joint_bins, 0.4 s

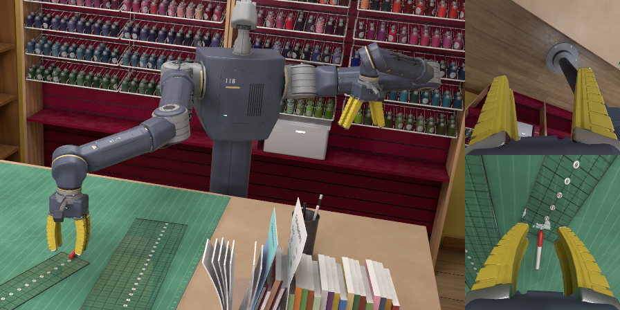R joints 88 7 100 57 60 94 -70, 664 -620 45, 5 -2 -100, -39 -92 0, 50. L joints 114 71 -85 137 -110 129 -149, 344 348 279, 0 0 -100, 14 -99 0, 110. Camera 2263 -640 927, -90 26 -35, 24 97 8

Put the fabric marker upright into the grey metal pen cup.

120 129 130 123 136 122 132 46 128 128 128 128 128 128 128 255
